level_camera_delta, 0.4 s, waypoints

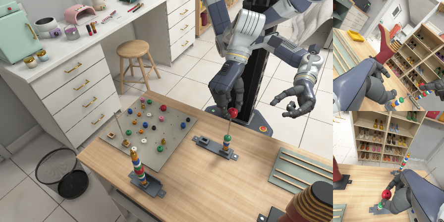R 145 444 421, 20 93 -32, -85 0 -53, 12, tips 15 27 124, 15 63 125, 6 45 65, -10 42 57, -21 41 52. L 302 481 456, -93 18 -32, -32 0 95, 21, tips 15 -21 125, 15 -72 125, 6 -44 74, -10 -40 66, -22 -39 60. Base. Camera 652, -7 71 70, 100 9 0

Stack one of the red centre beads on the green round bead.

R500530500500500500488t500508498i501493498m500500500r500500500l501500500 L500500500500500500501t500500500i500500500m500500499l500500500 B500500500
